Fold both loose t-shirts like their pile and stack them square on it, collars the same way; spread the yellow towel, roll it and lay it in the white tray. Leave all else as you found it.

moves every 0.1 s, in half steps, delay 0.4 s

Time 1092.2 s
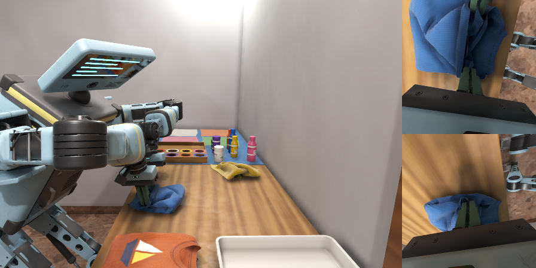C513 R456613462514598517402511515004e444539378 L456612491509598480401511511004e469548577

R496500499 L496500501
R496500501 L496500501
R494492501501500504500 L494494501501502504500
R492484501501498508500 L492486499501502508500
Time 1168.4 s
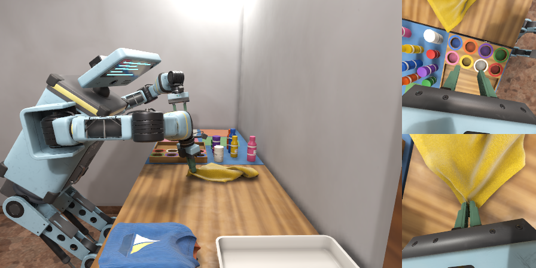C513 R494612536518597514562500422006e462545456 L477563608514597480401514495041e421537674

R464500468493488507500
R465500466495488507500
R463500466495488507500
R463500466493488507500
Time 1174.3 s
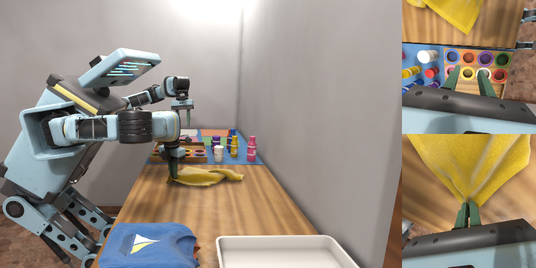C513 R475612518504600506577500437006e456542441 L481571593506598484402509517041e435537664

L510540459505524505500
L510538461506522503500e529506456
L509538465504514503500
L509538469
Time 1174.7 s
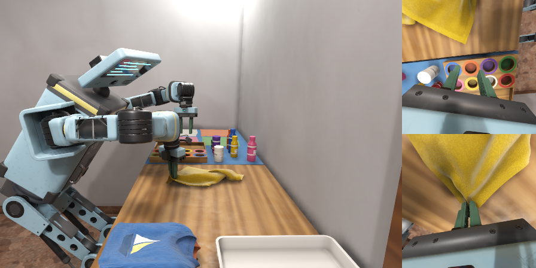C513 R475612518504600506577500437006e456542441 L485579582500599488406504534041e444539654

L507542471
L507542471
L508540473
L508542473
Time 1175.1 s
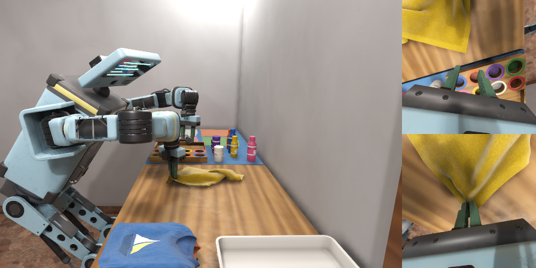C513 R475612518504600506577500437006e456542441 L487588573496600492412500548041e451541645

L506544475
L505544479e509512481
L505544483e509514481
L502540484
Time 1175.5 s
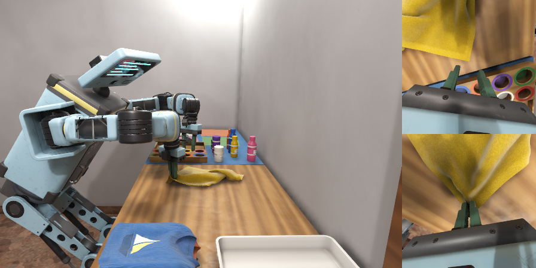C513 R475612518504600506577500437006e456542441 L488597567495600492412500548041e454546640

L502526490
hold
L500500500
hold
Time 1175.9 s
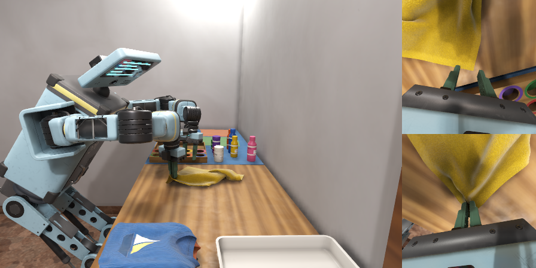C513 R475612518504600506577500437006e456542441 L490606562495600492412500548041e456550636

hold
hold
hold
hold
hold
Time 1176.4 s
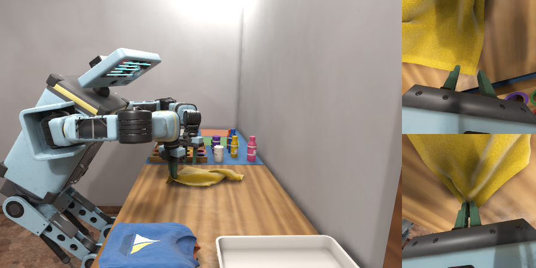C513 R475612518504600506577500437006e456542441 L490610561496600492412500548041e457552635

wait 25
L502510498
L505520497
L505524497
L505522497
L505522497
L505522497
L503514496
hold
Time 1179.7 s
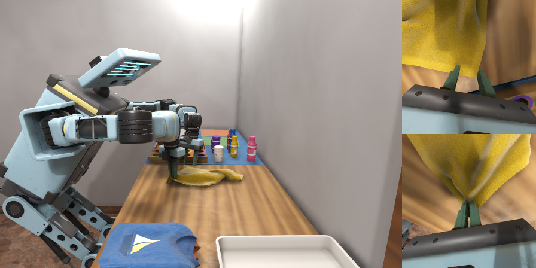C513 R475612518504600506577500437006e456542441 L491613561495600492412500548041e457554634

L500504500
hold
L500504500500500500494
L502504498
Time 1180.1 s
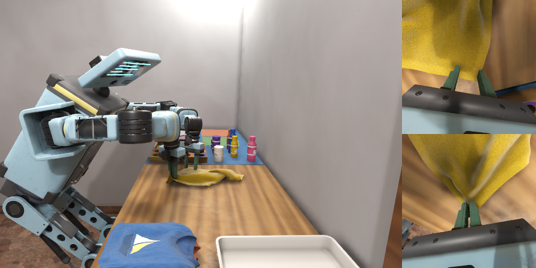C513 R475612518504600506577500437006e456542441 L491617560496600492412500548041e457556633

L502504498502500500490
L504504499
L504504499500500500494
L505504497
L505504497500500500494
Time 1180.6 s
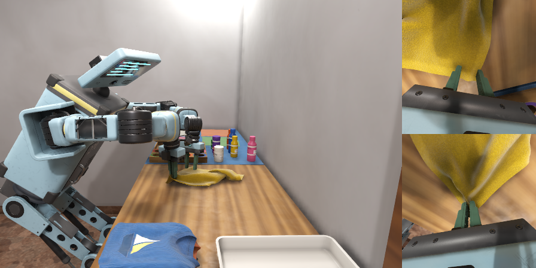C513 R475612518504600506577500437006e456542441 L492617560496600492412500548035e457556632

L505504497
L504504499500500502494
L504504499
L504504499500500500496
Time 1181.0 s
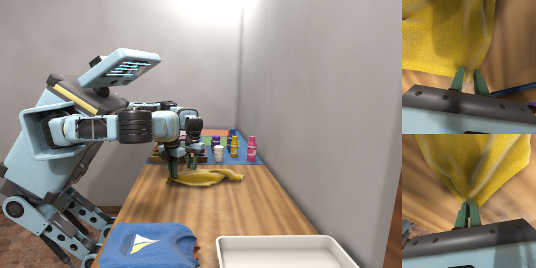C513 R475612518504600506577500437006e456542441 L493617559496600492412500548023e458556632

L505504497
L505504497
L507504497
hold
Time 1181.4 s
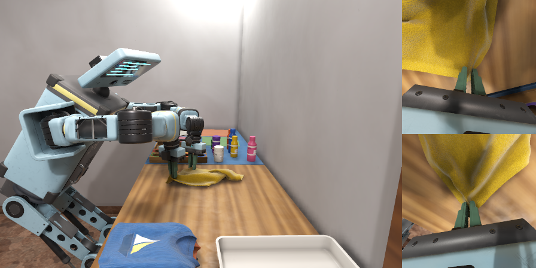C513 R475612518504600506577500437006e456542441 L493617559495600492412500548011e458556631

L502504498
hold
hold
R518488491500500498500 L501486496498490498500
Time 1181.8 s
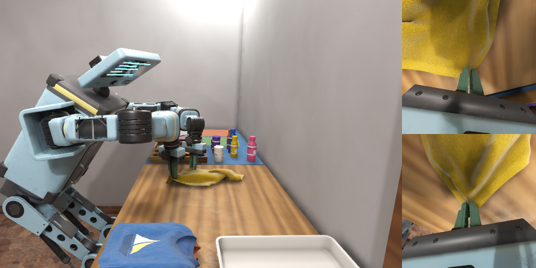C513 R475612518504600506577500437006e456542441 L494617558496600493412500548006e458556630

R535476483503500494500 L503468490495480493500e499478506
R543470480503500492500 L506456489495476491500
R544468478503500492500 L506454489495476491500
R541466482503500492500e488484484 L505456491495476491500
R541466482505502493500e490484488 L507456491495476491500
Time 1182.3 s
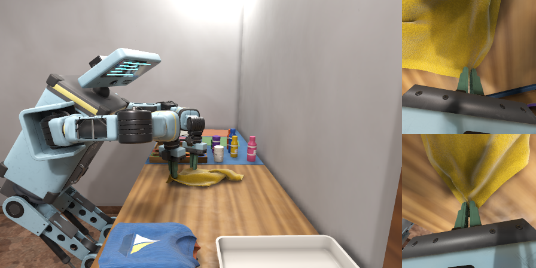C513 R476611517505600506577500437006e455542440 L495616558497600492411501546006e458556630

R541466484505502493500 L509454491495476491500
R539464486503500492500 L511454494495476491500
R538462488503500492500 L513454494495476491500
R538462490503502492500 L513454496495476491500
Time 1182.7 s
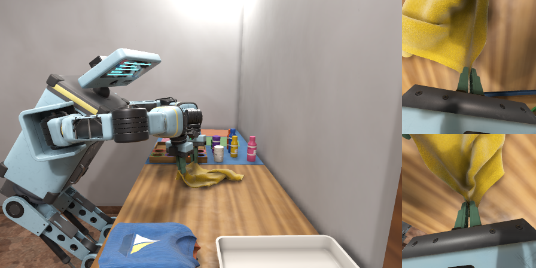C513 R485604513510599509577497436006e453539437 L496606555505599489405508529006e458550631

R538462492503502492500 L513454496495476491500
R537460496503500492500 L514452498495478491500
R536456500503502490500 L516450498498486490500e494468499
R535454499502506488500 L518450501500494488500
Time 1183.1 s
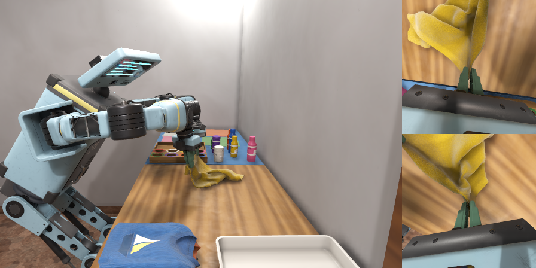C513 R494596510516598512576495436006e451537435 L498596554514598487402515511006e457545631

R535452499502508486500 L522448501500498488500
R535448499502506486500e497474508 L526446500500498488500
R535446499502506486500e497472510 L530446501500498486500
R533444499502506488500 L534446501500498486500
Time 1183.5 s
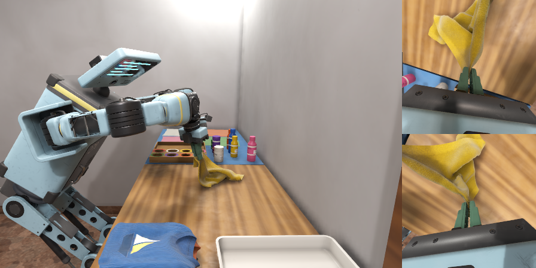C513 R502587509522597514575492435006e451535435 L501586553523596487403522495006e457539631

R530444501502506488500 L536444501500498486500
R532444501502508486500 L538442502500498486500
R533444499502508486500 L538446502500498488500e496472485
R532444501502506486500 L538446502500498488500
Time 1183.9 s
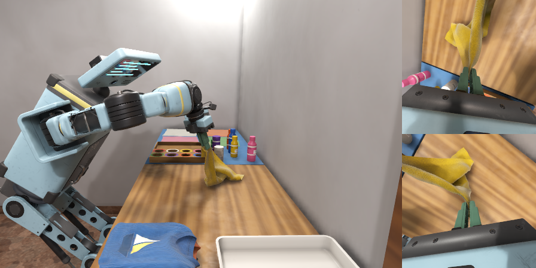C513 R510576509532594514571486431006e450530437 L507574553532594487405532494006e456534630

R530444501502506488500 L538448502502498486500
R531446499502508488500 L538448504500498486500
R531450499502508486500 L536450503500498486500
R530452501502506486500 L534454501500498486500
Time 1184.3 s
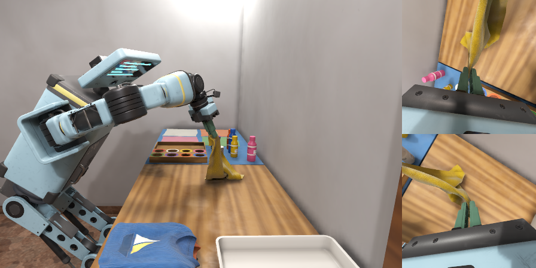C513 R517564509541590513565481427006e450525439 L515562554541590488409541492006e455529627

R530454501504506488500 L532454501500498488500
R531456499503506490500 L530456503500498490500
R531458499503504490500 L530456501502498490500
R529458498502504490500 L530458501502498490500e495480479
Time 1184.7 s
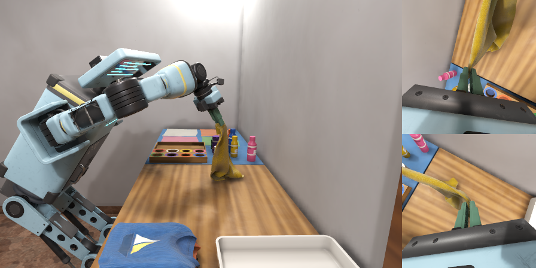C513 R524553509550586512560476423006e450521442 L523551554550586489413549492005e455524623

R528458500502504490500 L530460501500498490500e495480481
R528458500503504490500 L530460503500498490500
R530462501503506492500 L528460502500500490500
R531462499503506492500 L528462500502500490500
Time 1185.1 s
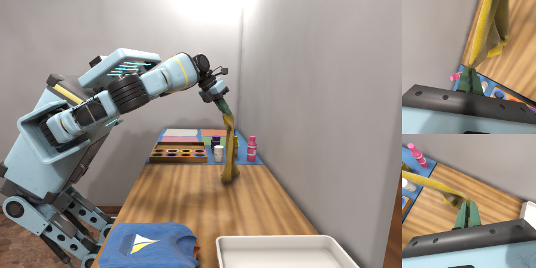C513 R531543509557581513555474421006e450519446 L530542554557582490418556491005e455521619

R529462498502504490500 L530462503502498490500
R527462498502504490500 L528462502500498490500
R526464500503504490500 L528462502500498490500
R528464500503504490500 L528466502500498490500
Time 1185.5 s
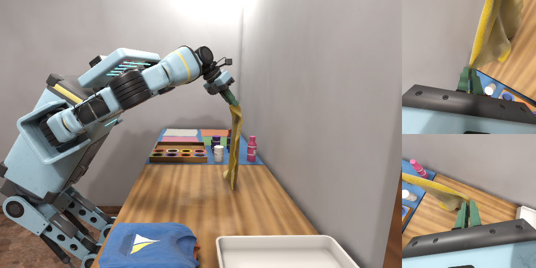C513 R537534509562577512550472418006e451516450 L536533554562577490422562490005e454518614

R529466498502506490500 L528468502502498490500
R526468500502506490500 L528468502502498490500
R526468500503504490500 L526466502500498490500
R525470498503504492500e496484526 L524470502499498492500
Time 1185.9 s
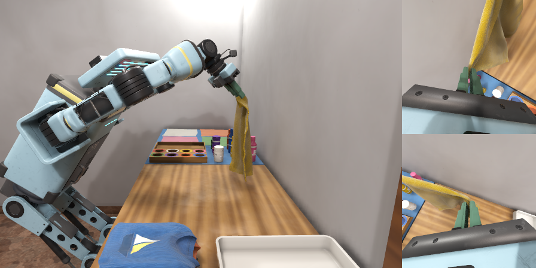C513 R543526509567573512546471416006e452514455 L543525555568573491427567489005e453516608

R516482498501504494500 L516482500501500494500
L504494501
hold
hold
